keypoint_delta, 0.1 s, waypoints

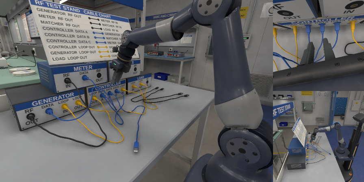R -107 181 680, -36 91 21, 50 0 87, 24. Base. Camera 319, 1 33 94, 100 -2 0

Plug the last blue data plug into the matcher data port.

R536480450514500434462500446 B500500500
